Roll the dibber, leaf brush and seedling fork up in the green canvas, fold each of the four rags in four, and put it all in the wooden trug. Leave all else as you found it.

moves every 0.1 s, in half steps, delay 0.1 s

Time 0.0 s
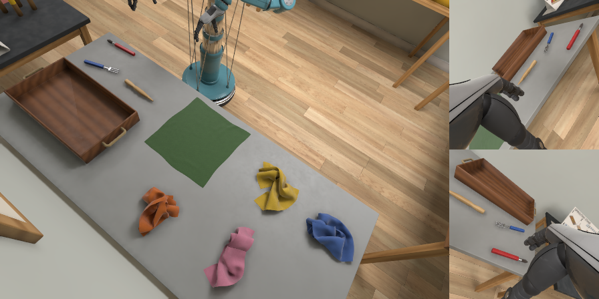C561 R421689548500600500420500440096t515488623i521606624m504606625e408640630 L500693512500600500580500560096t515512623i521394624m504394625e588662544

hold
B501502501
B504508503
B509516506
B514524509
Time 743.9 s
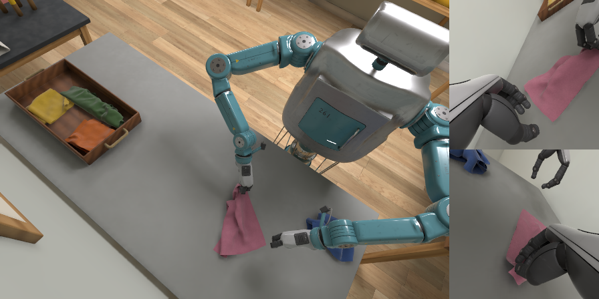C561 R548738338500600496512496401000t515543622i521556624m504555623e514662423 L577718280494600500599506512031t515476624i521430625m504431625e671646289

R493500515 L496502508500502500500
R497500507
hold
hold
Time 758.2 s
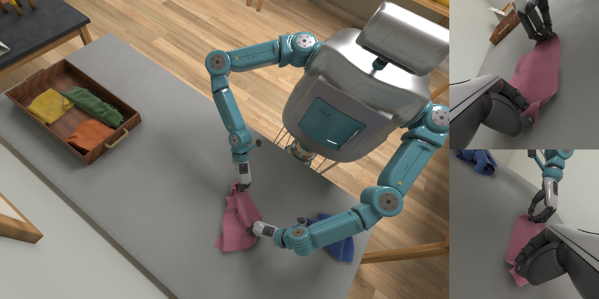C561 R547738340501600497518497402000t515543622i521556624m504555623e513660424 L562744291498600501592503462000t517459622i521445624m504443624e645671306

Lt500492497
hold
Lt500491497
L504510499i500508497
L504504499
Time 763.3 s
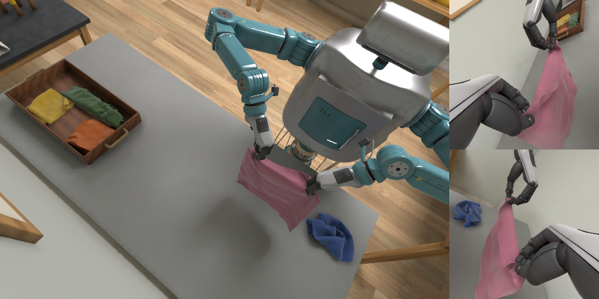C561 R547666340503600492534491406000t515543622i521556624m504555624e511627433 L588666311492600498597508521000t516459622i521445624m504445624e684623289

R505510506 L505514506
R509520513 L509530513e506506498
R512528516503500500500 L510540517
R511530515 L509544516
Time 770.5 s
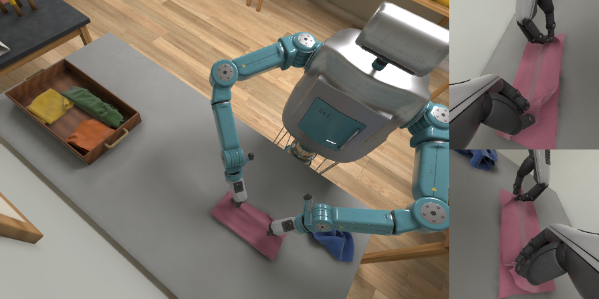C561 R540736324498600508533509406000t515544622i520556624m504555624e517653404 L580737293509600502597491520000t516459623i521445625m505446625e665656292

hold
R500506500497500500500 L500506500500500503500
R499514498 L502512499
R499520498496500498500 L502518499499498506500
R499520496494498499500 L502518499499498506500
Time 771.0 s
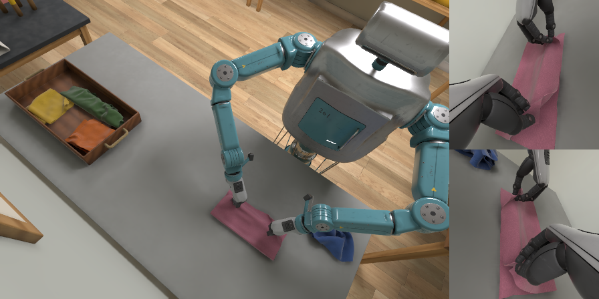C561 R540738324498600507533508406000t515544622i520556624m504555624e517653404 L580738293508600501598492520000t516459623i521445625m505446625e665657292

R499520498494498499500 L502518499499498506500
R499516498494500499500 L502514499499498506500
L502510499
R500504500
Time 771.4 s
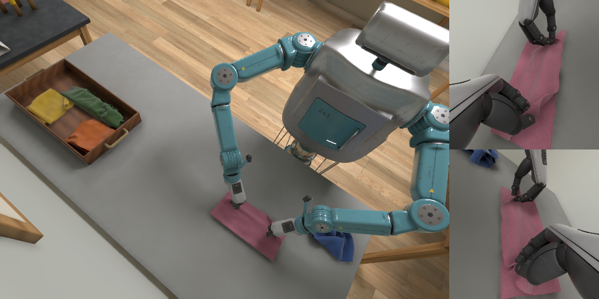C561 R540741323499600504534504406000t515544622i520556624m504555624e517657405 L580741293504600501597496522000t516459623i521445625m505446625e667660292

hold
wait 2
Rt502506498i500495498m500500499 L501500502t500491497i499507498m500502499
R500500503t501495501i500503500m500507501 L504500502t499503500i500496500m500493500
R498500504t500483503i501512501m500514502 L507500503t499518501i500484500m500484500
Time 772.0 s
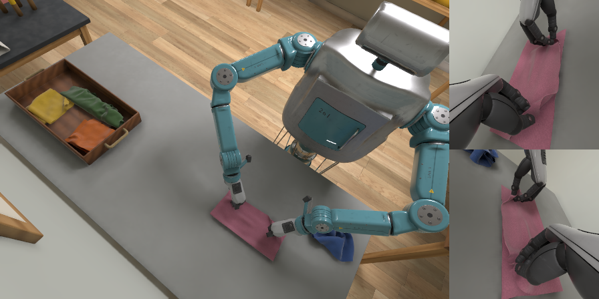C561 R540742323499600503533503406000t515544622i520556624m504555624e517657405 L580742293503600501597497522000t516459623i521445625m505446625e667661292

R497500507t500479503i500515501m500515502 L510500503t499522501i500480500m500481500
R497500507t500482502 L510500503500502500500t499520501i500483500m500485501
R496500508t500491500m500505500 L510500503i500492500
R496498508 L508500501t500504500
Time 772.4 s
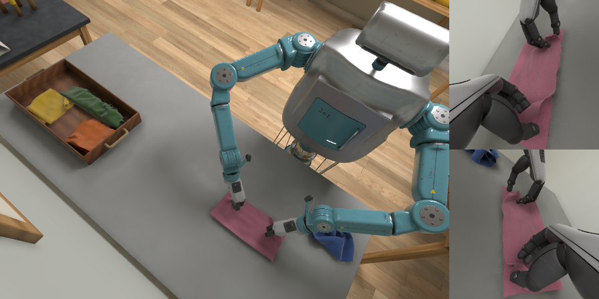C561 R540742325499600503533503406029t515526624i521570625m504570625e517657406 L582742294503600501598497522036t515478624i521427625m504427625e669661292

R497498507t500499500 L508500501
R498500504 L508500501
R498502504 L507500503
hold
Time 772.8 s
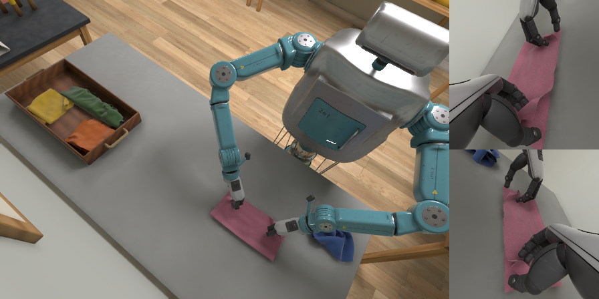C561 R539742326499600503533503406034t515522624i521572625m504571625e516657407 L583742294503600501598497521042t515482624i521425625m504425626e670661291

hold
hold
R500488500t500498500i500502500m500503500 L502488499
R501474502t500497500i500503500 L502476499
R501462502e494472505 L502464499
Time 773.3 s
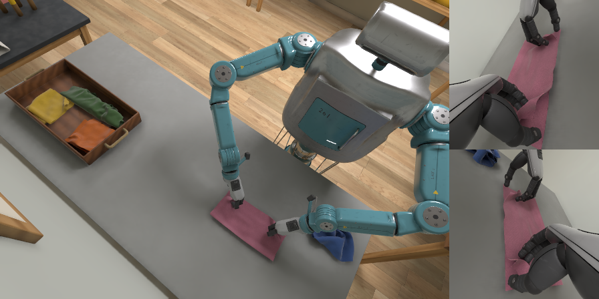C561 R539741326499600503533503406035t515522624i521572625m504572625e516656407 L584741294503600501598496521042t515482624i521425625m504425626e671660291

R500460503 L503460500
R498458501 L502458499
R500460500 L501460502
R500462500 L500462500e505472494
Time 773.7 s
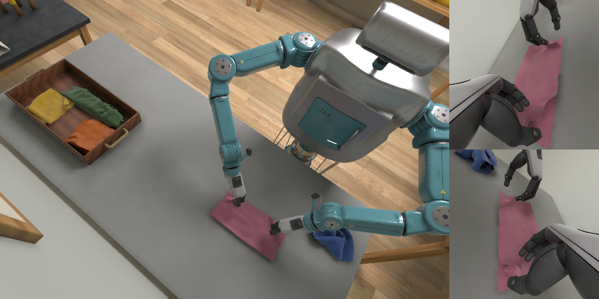C561 R539733327499600503533503406040t515519624i521574625m504574625e515651409 L584733294503600501598497521042t515482624i521425625m504425626e673656290

R501468502 L500470500
R501482502 L500482500
R500494500
hold
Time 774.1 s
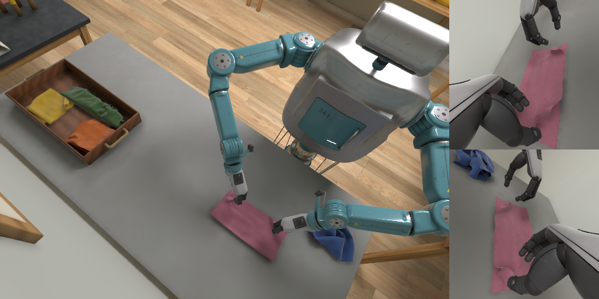C561 R539727327499600503533503406040t515519624i521574625m504574625e514648411 L584727294503600501598497521042t515482624i521425625m504425626e674652289

hold
hold
R504508495496498498500 L490508500499500506500t500499500i500501500m500501500
R507516490490496497500 L480514500497504510500
R509522486486494495500 L474520502498506514500
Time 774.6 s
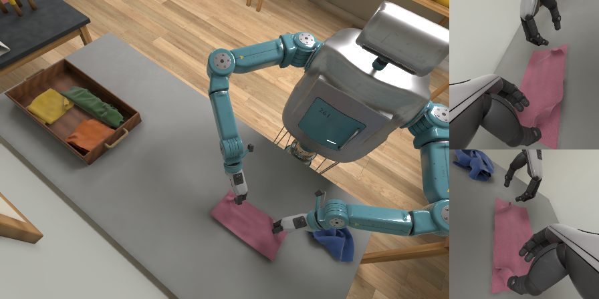C561 R539727326499600502534502406040t515519624i521574625m504574625e514648411 L584727294502600501598498521042t515482624i521425625m504425626e674652289

R510522483484494495500 L472522503497508517500
R511524485483494493500 L474526502497508520500
R511526487483492493500 L477526499497508520500
R506528491483492493500 L483526500497508520500
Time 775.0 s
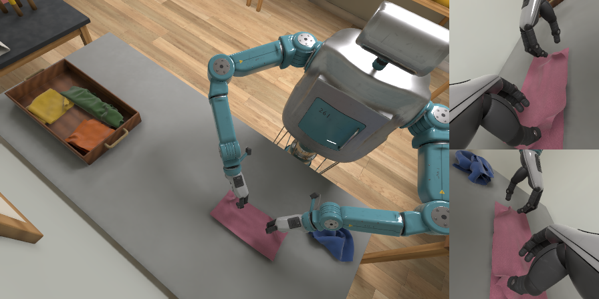C561 R542732323504600492538491408040t515519624i521574625m504574625e515654411 L578732294491600499598509516040t515481624i521426625m504426626e673658290

R502526496484494495500 L490524500497506517500
R500524500 L498524501498504511500
R498522501 L500522500
R500520500 L502520499
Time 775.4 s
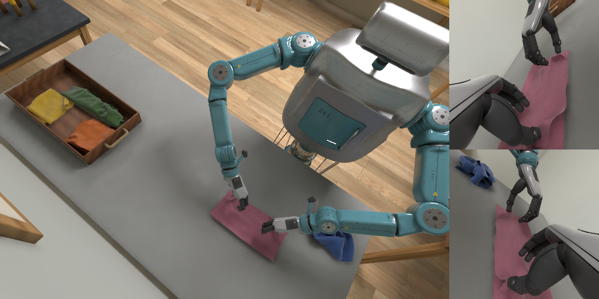C561 R542737321508598482541480411040t515519624i521574625m504574625e516663413 L575737294480598498597520511040t515481624i521426625m504426626e674665292

R500518500 L500516500
R500512500 L500514500
R500510500 L500512500
R500506500
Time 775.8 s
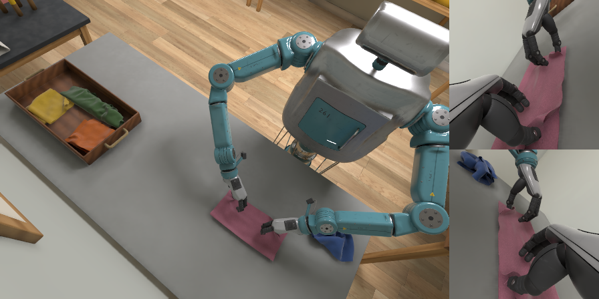C561 R542741321508598482541480411040t515519624i521574625m504574625e517665413 L575740294479598497597521511040t515481624i521426625m504426626e674668293

hold
hold
hold
R500502500499500498500
L500502500
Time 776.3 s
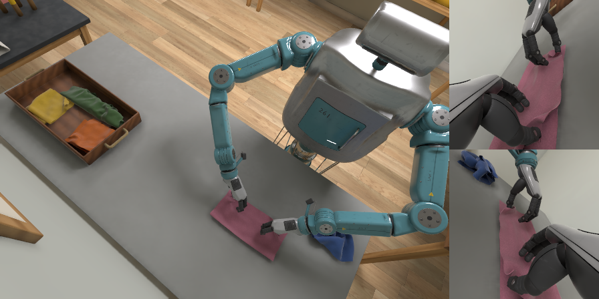C561 R542741321508598482541480411040t515519624i521574625m504574625e517666413 L575741294479598497597521511040t515481624i521426625m504426626e674668294

R500504500 L498504501
L498504501
L500504500
R500504503499500498500
